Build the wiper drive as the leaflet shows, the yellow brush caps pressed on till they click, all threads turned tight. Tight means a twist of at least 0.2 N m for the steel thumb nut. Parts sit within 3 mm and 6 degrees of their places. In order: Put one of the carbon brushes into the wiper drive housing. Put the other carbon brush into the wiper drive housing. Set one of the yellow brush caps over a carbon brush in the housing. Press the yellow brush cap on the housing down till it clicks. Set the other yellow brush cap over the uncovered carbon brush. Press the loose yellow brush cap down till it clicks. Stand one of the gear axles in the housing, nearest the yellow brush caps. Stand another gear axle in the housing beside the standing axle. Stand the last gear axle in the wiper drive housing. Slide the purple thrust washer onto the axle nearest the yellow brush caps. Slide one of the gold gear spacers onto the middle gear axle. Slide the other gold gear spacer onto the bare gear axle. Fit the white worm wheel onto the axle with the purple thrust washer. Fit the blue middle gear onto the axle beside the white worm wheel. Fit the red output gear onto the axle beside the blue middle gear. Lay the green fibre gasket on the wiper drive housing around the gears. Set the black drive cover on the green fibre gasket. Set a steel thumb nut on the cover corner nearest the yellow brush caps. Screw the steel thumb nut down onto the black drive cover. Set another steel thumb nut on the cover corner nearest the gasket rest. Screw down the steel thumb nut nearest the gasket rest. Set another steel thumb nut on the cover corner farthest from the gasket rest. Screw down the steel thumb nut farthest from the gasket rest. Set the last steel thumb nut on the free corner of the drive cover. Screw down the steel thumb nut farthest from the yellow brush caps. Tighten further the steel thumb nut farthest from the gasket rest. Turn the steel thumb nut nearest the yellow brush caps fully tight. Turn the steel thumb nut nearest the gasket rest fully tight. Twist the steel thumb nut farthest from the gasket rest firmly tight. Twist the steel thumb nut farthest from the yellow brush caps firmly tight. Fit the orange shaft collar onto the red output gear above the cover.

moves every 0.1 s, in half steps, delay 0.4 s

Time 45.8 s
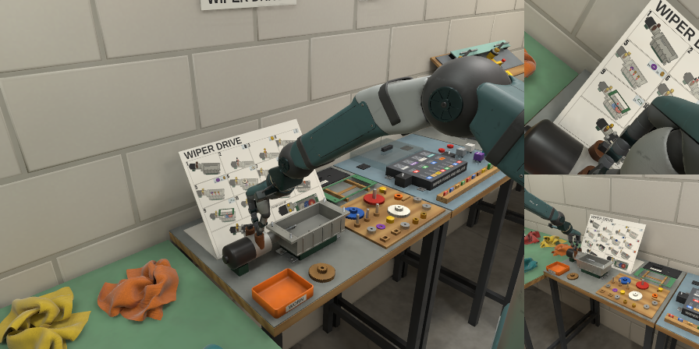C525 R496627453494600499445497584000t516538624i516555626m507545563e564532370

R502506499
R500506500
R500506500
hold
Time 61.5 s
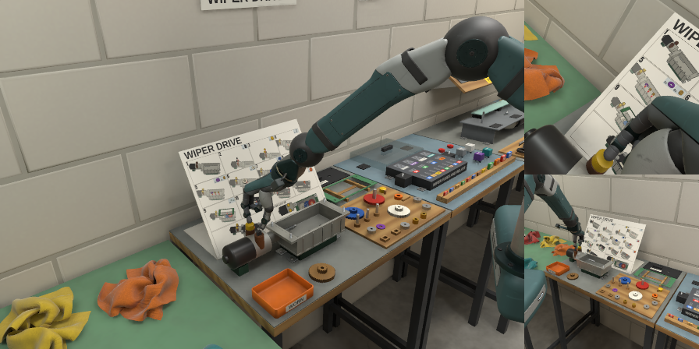C525 R494626458488599490424498565015t515525624i515567625m507544574e586523413

hold
R502498503i500499500
R518486514504500499500
R537474530506498498500t500498500i500502500
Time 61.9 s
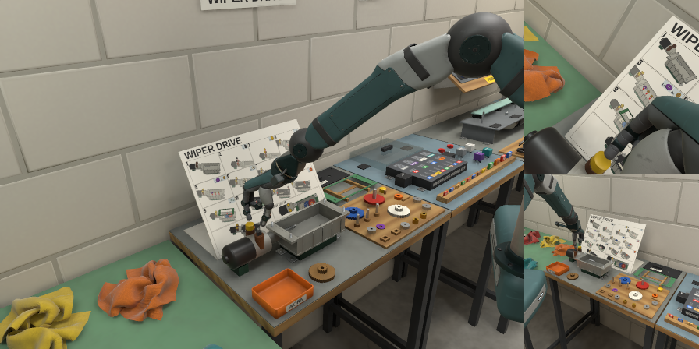C525 R494624457489599489424499565017t515525624i515570626m507544574e587522412

R561480547509498496500i500502500
R578498560514498495500
R585510567515496494500
R586512569514498492500
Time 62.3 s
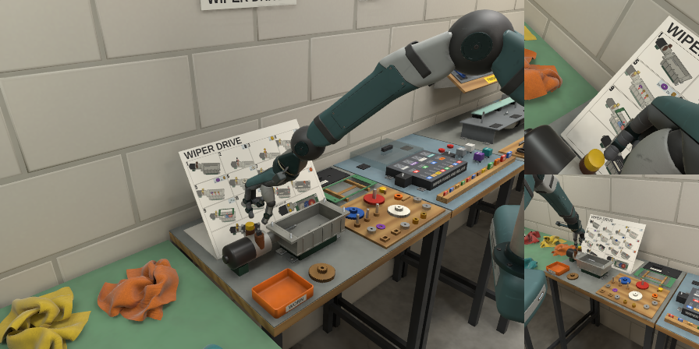C525 R496622459489599490424498565016t515525624i515568625m507544574e588521413

R587514570514498492500
R587514570514498492500
R588514572514500492500
R587514570513500491500
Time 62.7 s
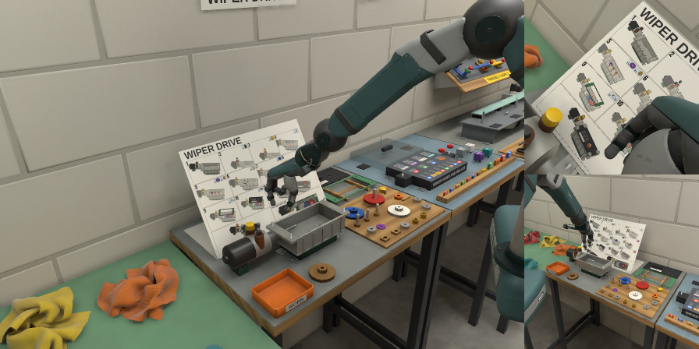C525 R512622472493600500422495563019t515524624i515570625m507544574e595515416

R587514570513500491500
R586514571515500490500
R588514572515500490500
R587514570513502491500
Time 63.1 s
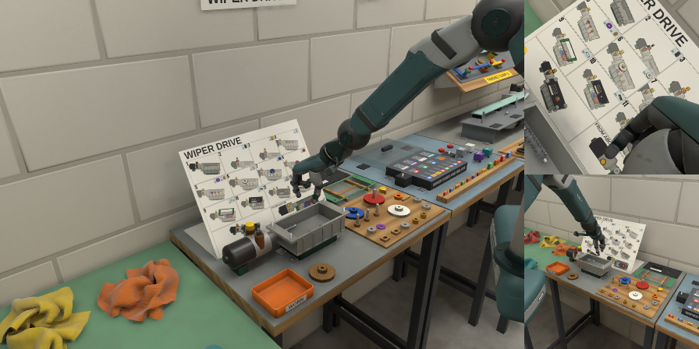C525 R530625487499600510422493562019t515524624i515570625m507544574e601514422

R587514570512502489500
R587514570512502489500
R587514570513500488500
R587514570512502486500
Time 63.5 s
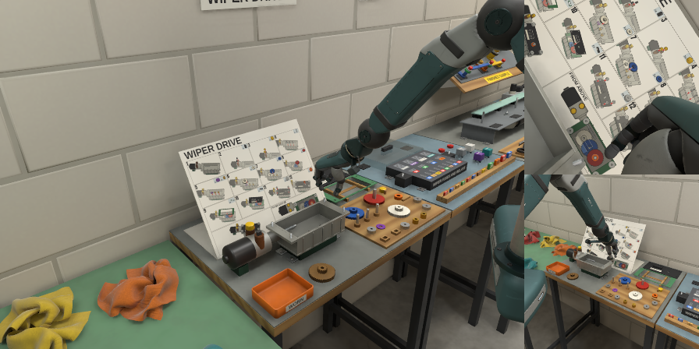C525 R548628501506598520421492561019t515524624i515570625m507544574e607514428

R587514570511502487500
R588514572511502487500
R588514572510502486500
R589516569510502486500
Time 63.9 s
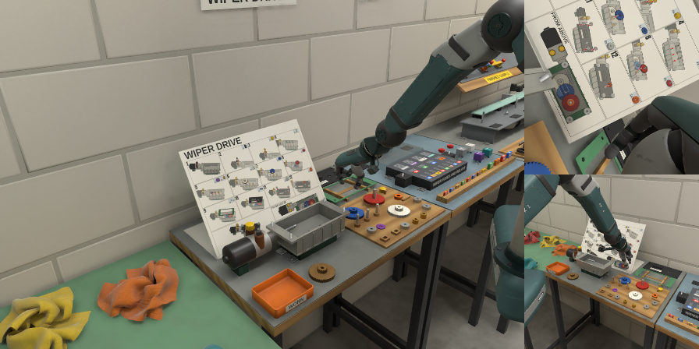C525 R563630514513595527421493562019t515524624i515570625m507544574e613516435

R586520569510500486500
R582528567510500486500
R562544549506500491500
R537556528504500495500
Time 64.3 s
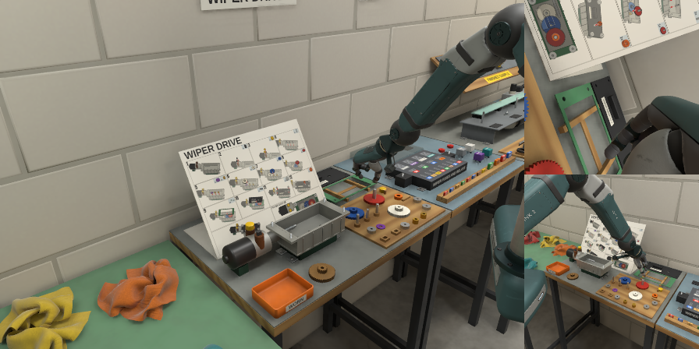C525 R583633531523591534422497562019t515524624i515570625m507544574e620520442

R514544510
hold
hold
hold
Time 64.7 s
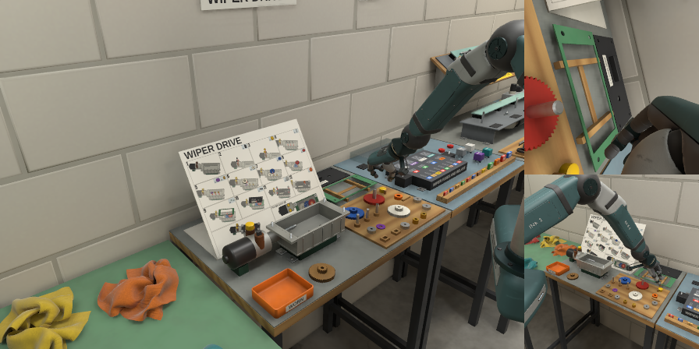C525 R598641542530587538422500562019t515524624i515570625m507544574e625528449

R500512503
R498524504t500505500i500495500
R498528504
R498524501i500495500
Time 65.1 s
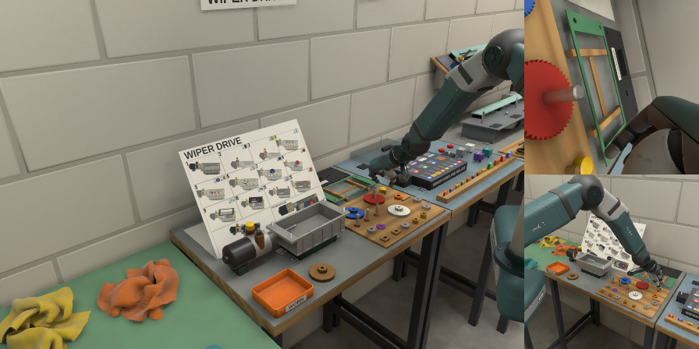C525 R599645543531587539422500562019t515524624i515570625m507544574e626532451

R500516500t500504500i500495500
Ri500495500
Rt500504500i501495500
Rt500504499i501495499
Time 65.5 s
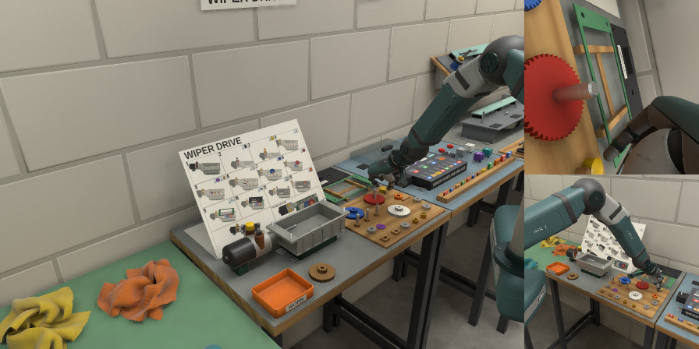C525 R599649544531587539422500562014t515527624i515567625m507544574e625535452

Rt501510497i502490496m500500497
Rt502515495i502485494
R500494500m500500497
R500466500t502516496i502486496m500500497
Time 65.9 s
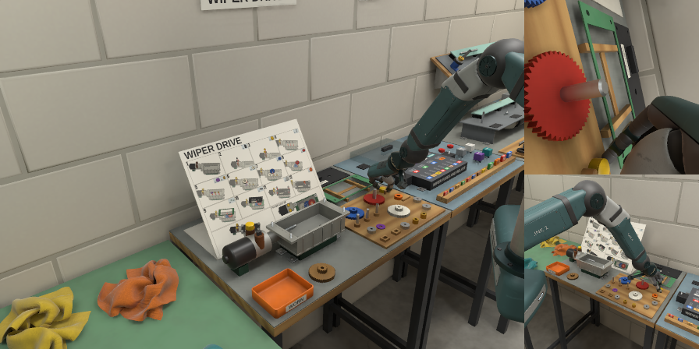C525 R599651544531587539422500562010t515529625i515563626m507544574e625537453

R498434497m500500497
R486412488500496500500m500500497
R470412472500494500500
R449432453500490500500i502485495m500500497
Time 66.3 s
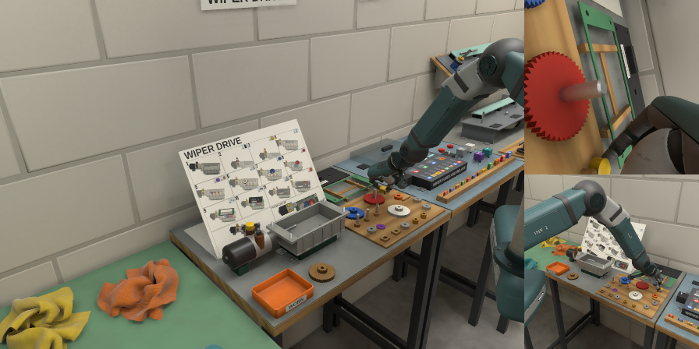C525 R599650544531587539422500562008t515530624i515561625m507544571e625536453

R430458437500486500500
R422480428500482500500
R418488426500482500500t501515495m500500497
R416492425500482500500
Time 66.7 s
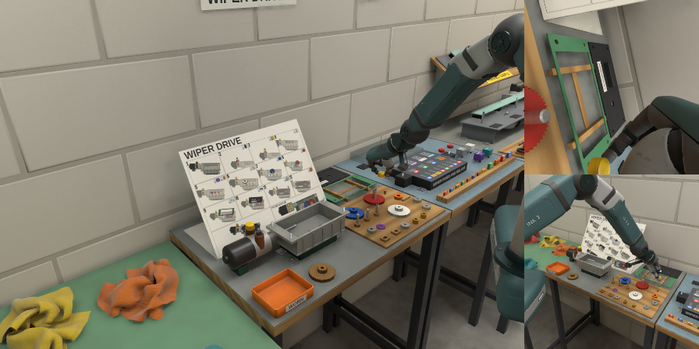C525 R594633540530587540420500560008t516531624i516562625m507544568e625525447

R415490423500480500500
R415492423500480500500
R415492426498480501500
R415492426497480500500
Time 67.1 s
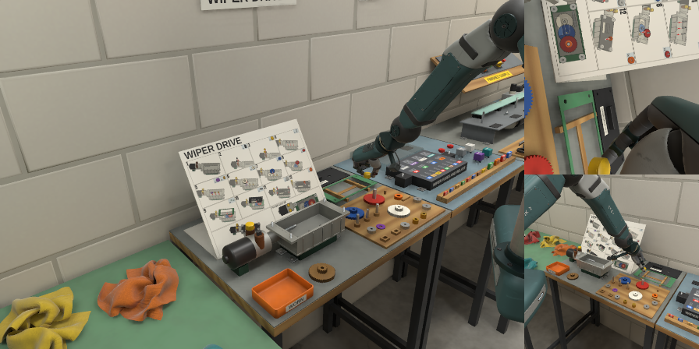C525 R578628526524587544413499549008t516531624i515562625m507544564e620517439

R415490426500480500500
R415490423500480500500
R414492421498480501500
R415492423498480501500
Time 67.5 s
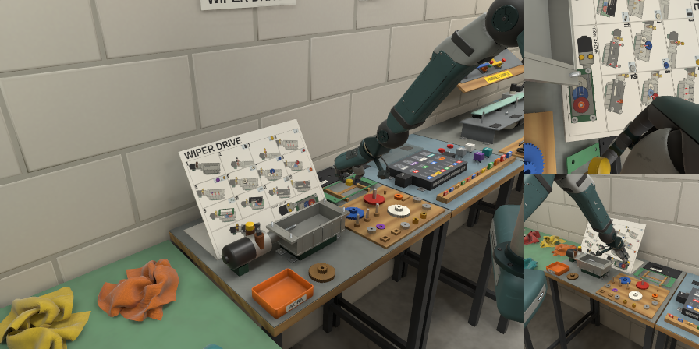C525 R560627510518586547407500536008t515531624i515562625m507544563e613513432

R415490423500480500500
R415490423500480500500
R415490423500480500500
R415490423500480500500
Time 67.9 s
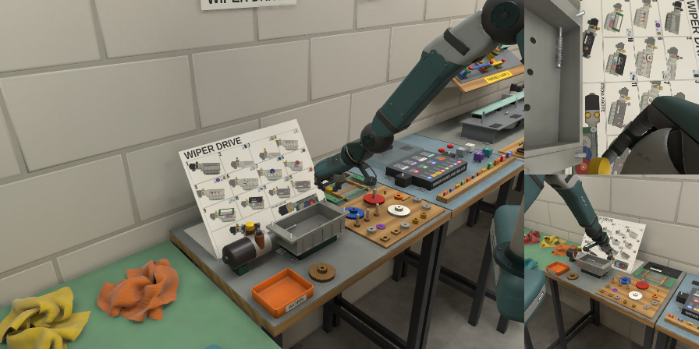C525 R543625495511587549403500523008t515531624i515562625m507544563e607511425

R415490423500480500500
R415492423498482501500
R415492423498482501500
R415494423500482500500
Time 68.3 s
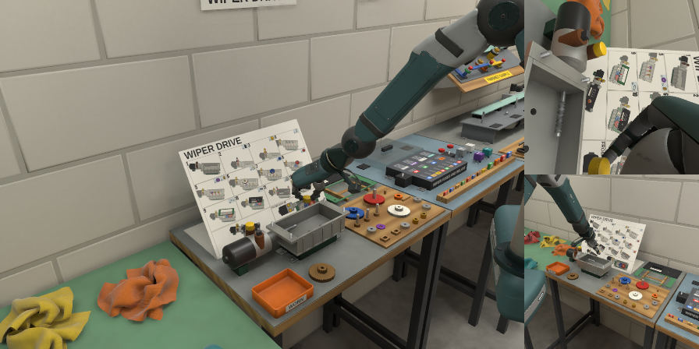C525 R526623480504587550400500508008t515531624i515562625m507544563e601511418

R419496425500482500500
R436512438500486500500
R456528455500490500500
R475522476
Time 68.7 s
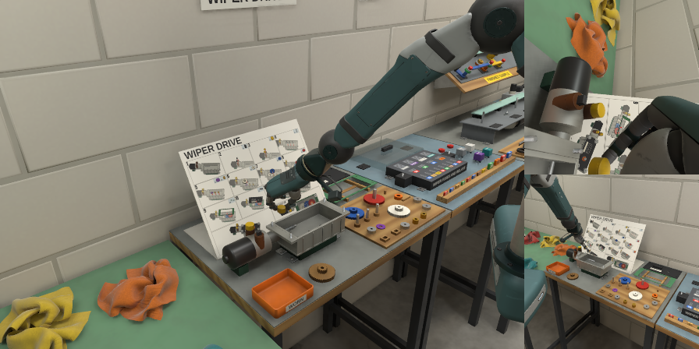C525 R510621466498587550400500496008t515531624i515562625m507544563e594513411

R490508490
hold
hold
hold
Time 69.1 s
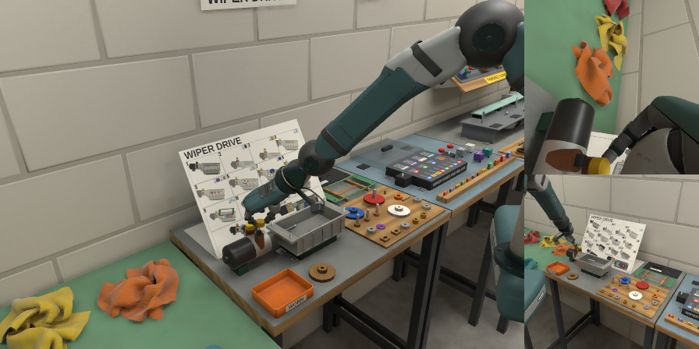C525 R496624454493587549401501485008t515531624i515562625m507544563e588517407

R500502500500500500500
R502506499
R502508499
R502510499
R500510500
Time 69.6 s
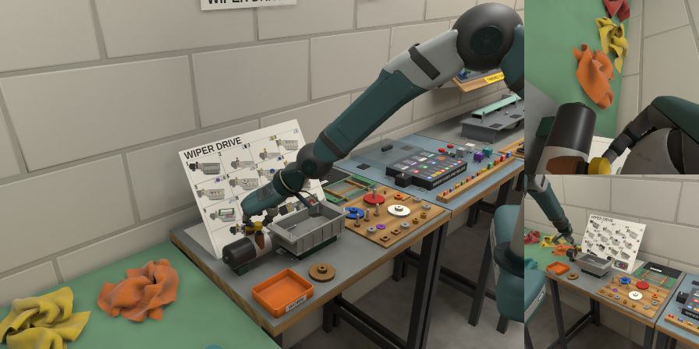C525 R495625453493587549401500485008t515531624i515562625m507544563e587518407

R500510500
R500508500
R500508500
R500510500
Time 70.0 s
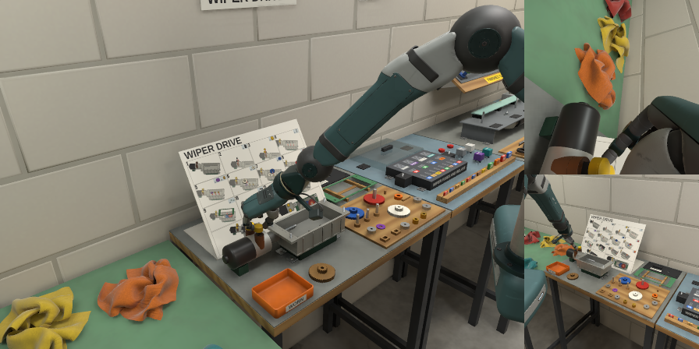C525 R495627453493587549401500485008t515531624i515562625m507544563e586519407

R500510500
hold
R500500500
hold
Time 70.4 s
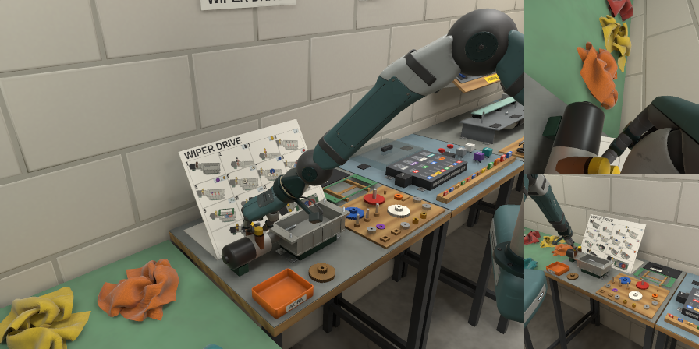C525 R495628453493587549401500485008t515531624i515562625m507544563e586520407

hold
hold
hold
hold
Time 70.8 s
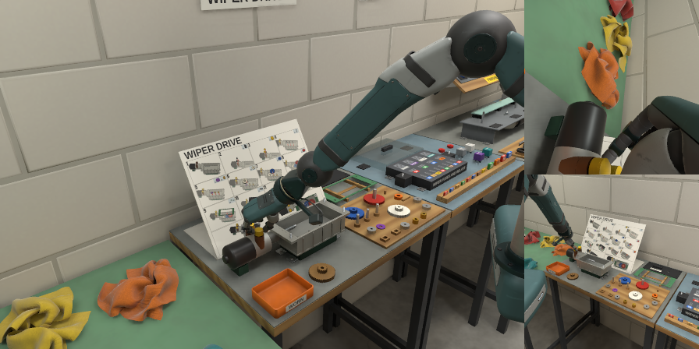C525 R495629453493587549401500485008t515531624i515562625m507544563e585521408

R500500500t502512496i502488496m500501500
Rt501505499i501496499
Rt500499500i500501500m500499500
Rt500497500i500503500m500499500
Rt500496500i500504500
hold
Ri500503500m500500502
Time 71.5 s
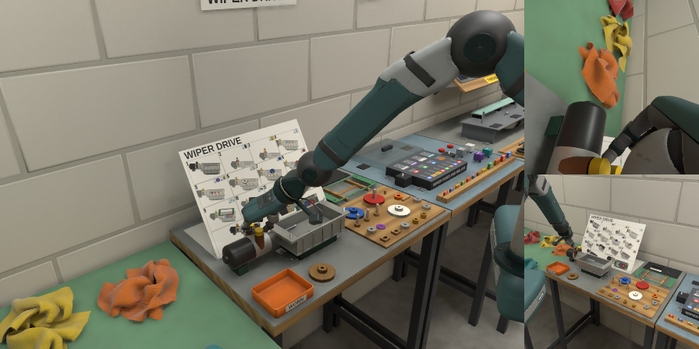C525 R495629453493587549401500485009t515530624i516563625m507545563e585521408

Rm500500506
R500498500
R500488500m499500506
R501478502497502500500m499500506
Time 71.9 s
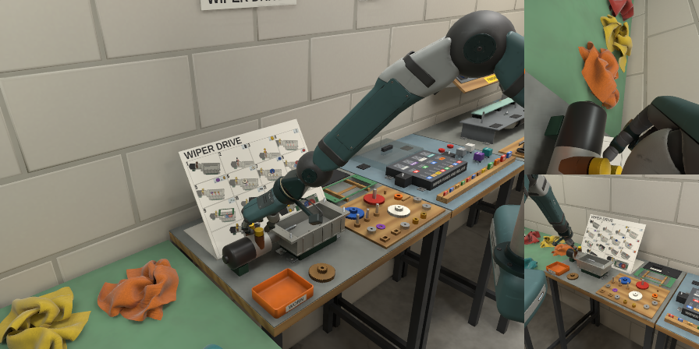C525 R495629453493587549401500485014t515526624i516567625m507544563e585521408

R508476501m500500502
R513482501500500500500m500500502
R522492499m500500502
R527502500502500499500
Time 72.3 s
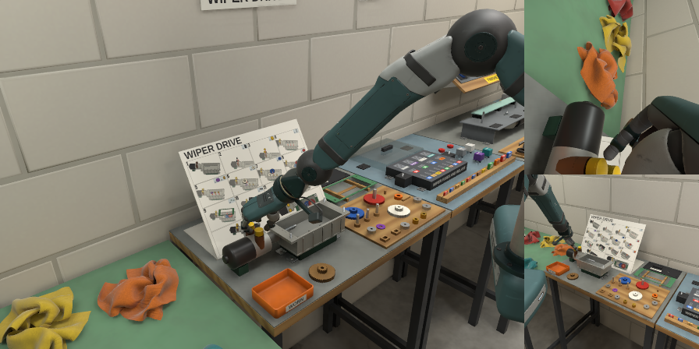C525 R495628453493587549401500485015t515526624i516568625m507543569e586520407

R521506502500502500500
R511510502
R503514500500500500500
R502518499
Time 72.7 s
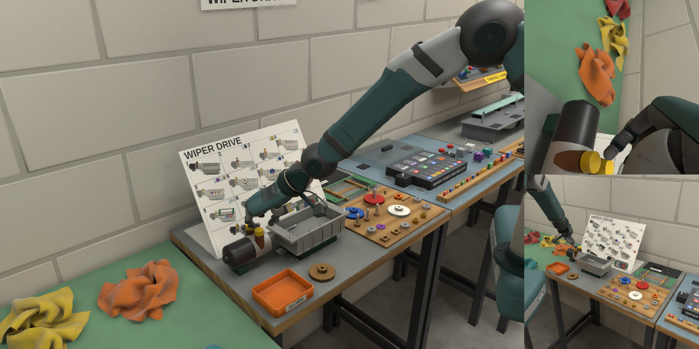C525 R498625453494587549401501486015t515526624i516568625m506543573e588517407

R503524500
R503528500
R503528500
Ri500502501
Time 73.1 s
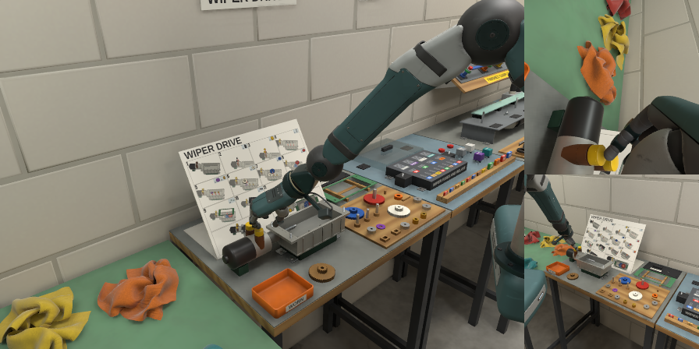C525 R500626453493587549401500487015t515526624i515568625m506543574e589516407

R504518502
R504508502
R504496502i501503501
R502488503i501502501
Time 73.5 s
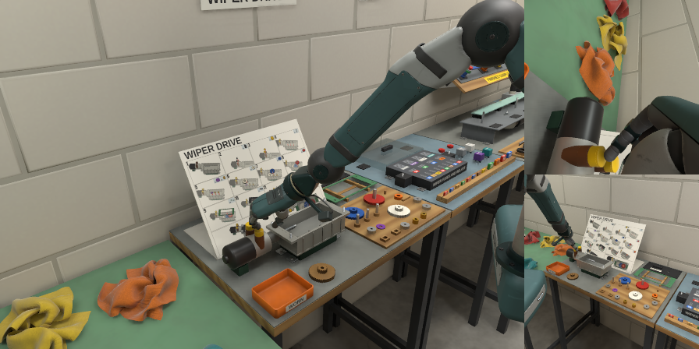C525 R500626453492586550401498487015t515526624i515567624m506543574e588517407

R501486502
Ri500499500
hold
hold
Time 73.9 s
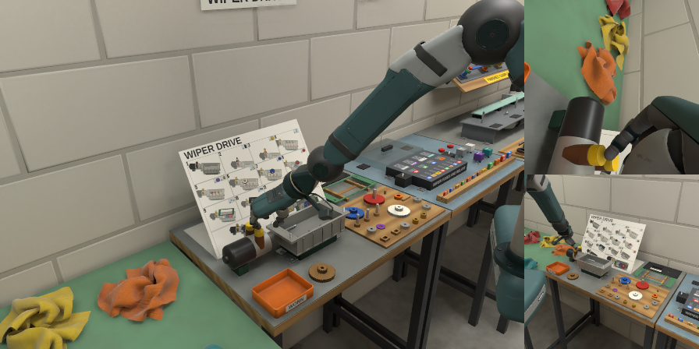C525 R501626453493587549401500487016t515526624i515569626m506543574e589516407

R519484513496508501500
R540470525490518503500t501504500i500495499
R561474537486526505500t501509498i501490497m500500499
R573492546483530504500t500504500i499496500m500501500
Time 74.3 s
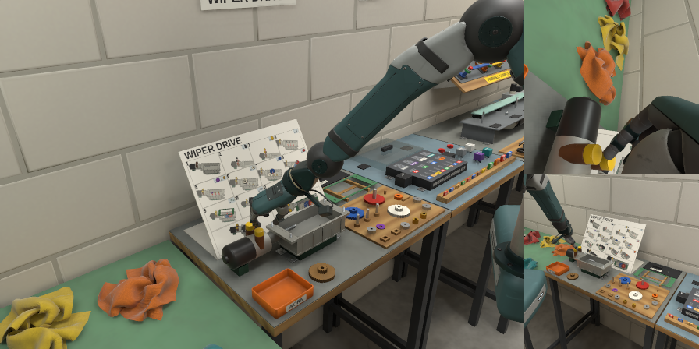C525 R501624453494587549401501486016t515526624i516569626m506543574e589515407

R576504551483532504500t501510497i501490497m500500499
R576506551483534504500t500498501i499502501m500500501
R578506550485534506500t501509498i501492498m500500499
R577506548485534506500t499495502i499505502m500500501
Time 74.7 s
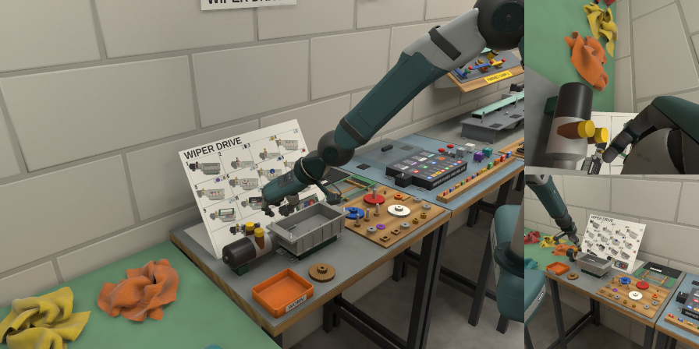C525 R510620458498590543400498500007t515531623i516562624m506543574e594511408

R575508550485534506500
R573506551485536506500
R574506548485536506500
R573506546486534508500
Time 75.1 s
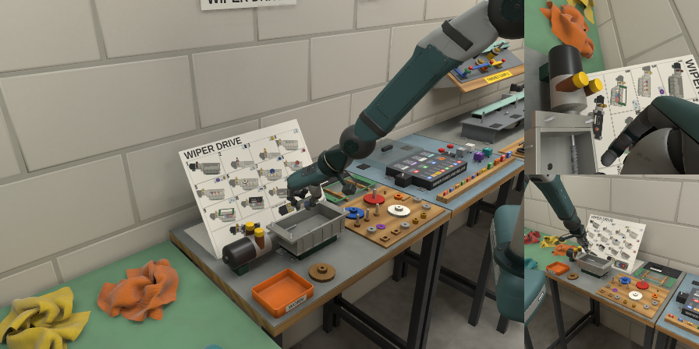C525 R526622468503595532403495525000t516536623i516558624m506543573e601507412

R573506546486534508500
R573508546486534508500
R573508546486534508500
R571510545489534508500
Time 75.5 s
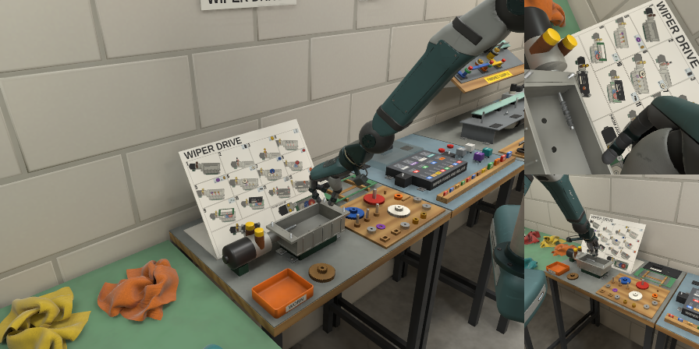C525 R541623477505598519413495549008t515530625i515563625m506543575e606506416

R571522545489534508500
R566538541489534508500
R544558530492522506500
R520568515497510502500
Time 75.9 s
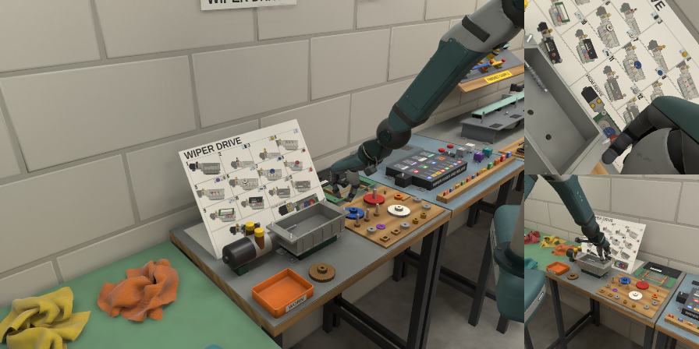C525 R555625486502600509428496569009t515530625i515563625m506543575e612505421

R507548503
hold
R503500500
hold
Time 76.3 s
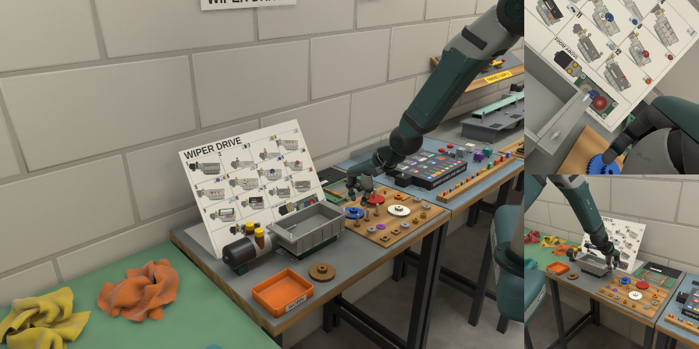C525 R565634492498600502443498582009t515530625i515563625m506543575e615508428

hold
hold
R500514500
R500528500t500506500i500495500
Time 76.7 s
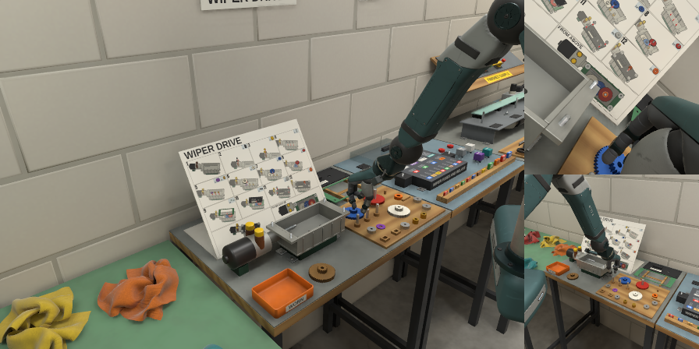C525 R566638492498600502444498583009t515530625i515563625m506543575e613512431

R498534501
R500530500t500506500i500495500
R500518500t501506500i501494500
Rt500505500
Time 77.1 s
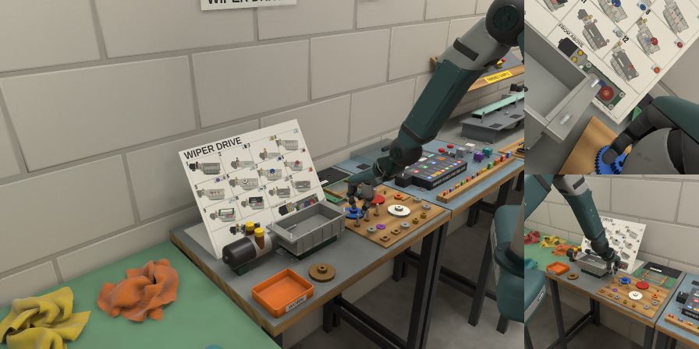C525 R566639492498600502444498582009t515530625i515563625m506543575e613513431

Rt500501499i500498499
Rt501505498i501495498m500500499
Rt501509497i501491497m500500497
Rt501511496i502490496
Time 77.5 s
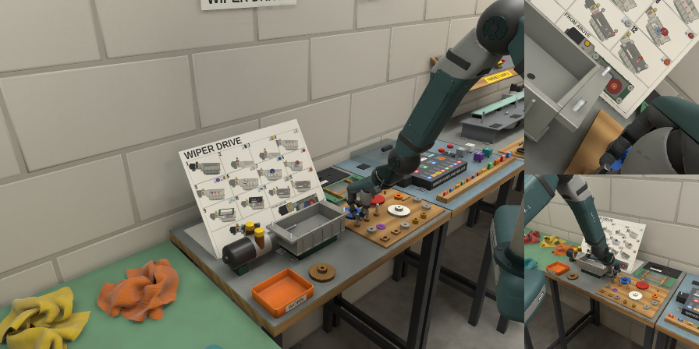C525 R566645493498600502443498582000t515537625i516557626m506543575e611517434

R502494499m500500497
R502472499t501511496i502490496m500500497
R500446500m500500497
R500420500m500500497
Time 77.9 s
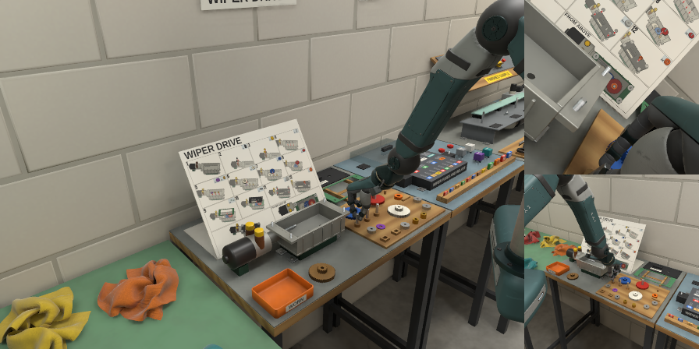C525 R566645493498600502443498582000t515538624i516556626m506544573e611517434

R498406497500498500500
R486404490500496500500m500500497
R469416481500492500500
R442454468500486500500t502510497m500500497
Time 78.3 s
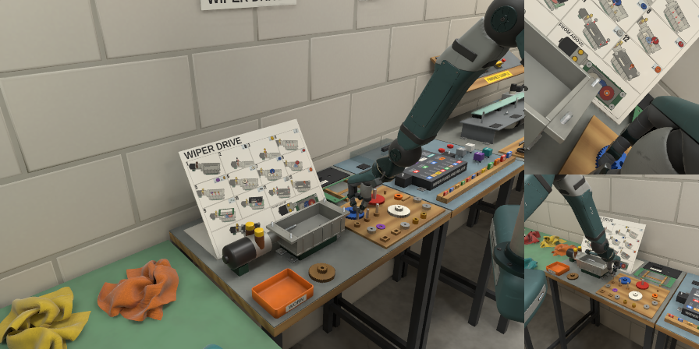C525 R566640493498600502443497582000t515538624i517556625m506544570e613513431

R423494457500482500500
R413522451500482500500m500501497
R413534451500482500500
R414538449500482500500
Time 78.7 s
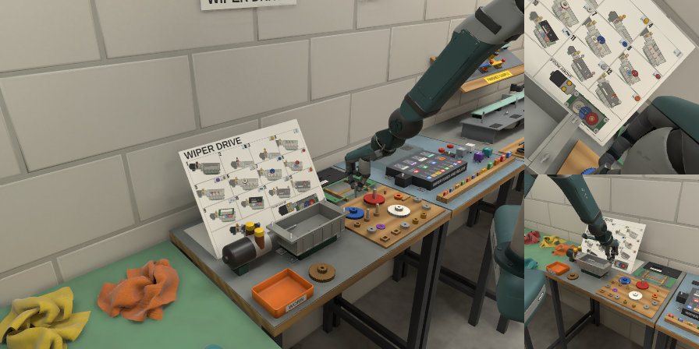C525 R561619490498600503440497580000t515538624i517556625m506544566e617503422

R414538449500482500500
R414538449498484501500
R418538451498484501500
R426534455501486502500
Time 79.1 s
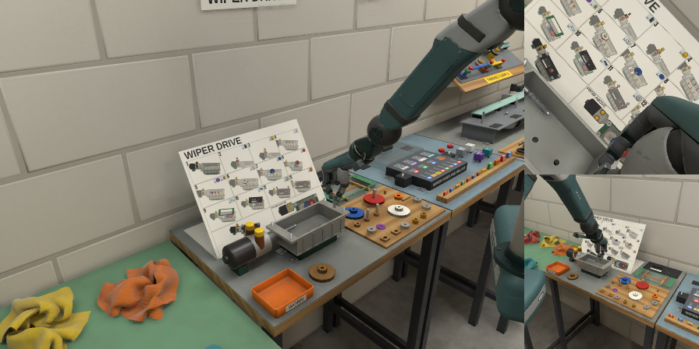C525 R544624480498600502430497571000t515538624i517556625m506545563e610505420

R439526463501488502500
R464514477
R486506490500498500500
R498500497
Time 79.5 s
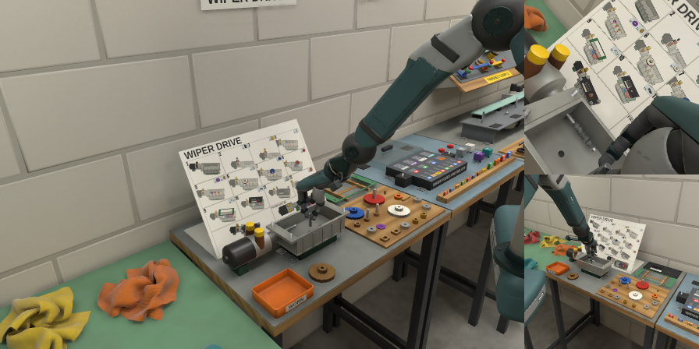C525 R527632471498600501422498562000t515538624i517556625m506545563e599513419

Rt503511497i501490497
hold
hold
R500500500501500502500
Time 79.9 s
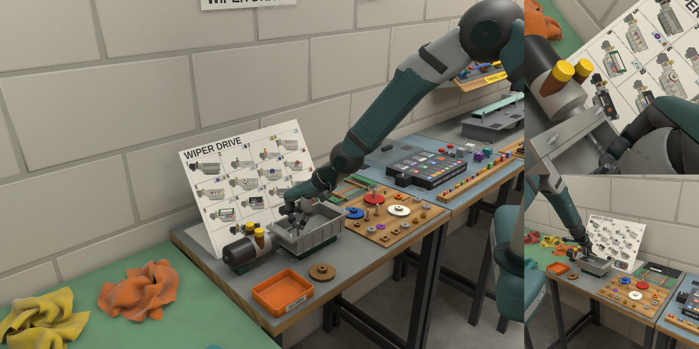C525 R521635467498600501419498559000t515538624i517556625m506545563e594517418

R502502499503500505500
R502504499503500505500
R503506500
R501508502
